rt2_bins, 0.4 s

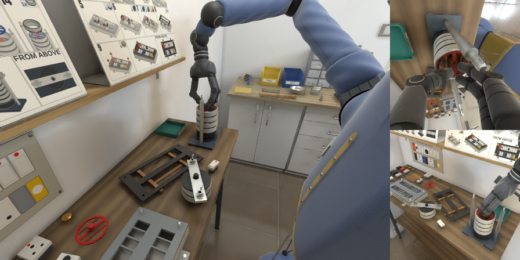R 597 -129 974, -32 31 -90, -94 -20 26, 5, tips 0 -14 176, 15 14 178, -15 12 177. Base. Camera 228 508 1279, 48 -72 -51, -83 -55 -1

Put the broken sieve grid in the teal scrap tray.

0 128 128 143 128 128 128 255 128 128 128 128 128 128 128 128 128 128 128 128
